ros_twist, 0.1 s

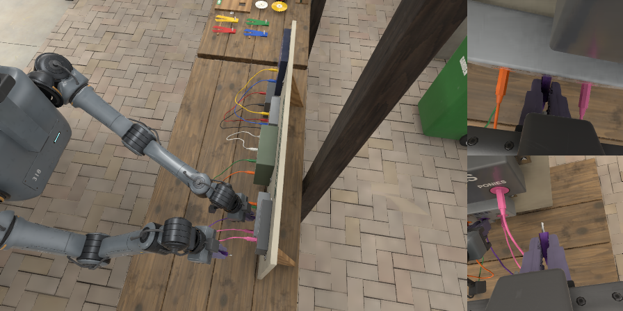R 661 -186 348, 50 0 -87, 0 -100 0, 11. L 736 -12 184, 48 1 -88, 0 -100 -1, 12. Base. Camera 724 -323 1242, -8 47 -88, 99 16 0

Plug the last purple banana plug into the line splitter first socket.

right_twist: {linear: {x: 0.000, y: 0.000, z: 0.000}, angular: {x: 0.00, y: 0.00, z: 0.00}}
right_gripper: {position: 0.000}
left_twist: {linear: {x: -0.056, y: 0.002, z: -0.028}, angular: {x: 0.01, y: 0.11, z: 0.01}}
left_gripper: {position: 0.000}
cmd_vel: {linear: {x: 0.000, y: 0.000}, angular: {z: 0.00}}
